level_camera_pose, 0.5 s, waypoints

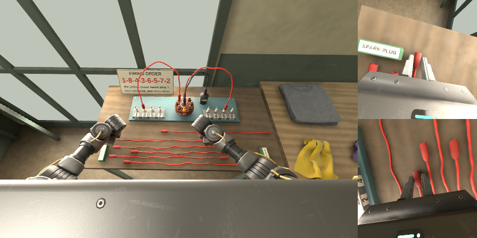R 194 802 321, 43 90 -1, -2 1 -100, 21. L -401 802 331, -50 86 1, 1 0 100, 21. Base. Head 0 60. Camera 818, 0 87 50, 100 0 0
R549701330543590499498501400021 L400700333450586501501500600021 B500500500 E500500

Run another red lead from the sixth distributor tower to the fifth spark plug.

R548700330542591500498501400000 L400701333450586501501500600000
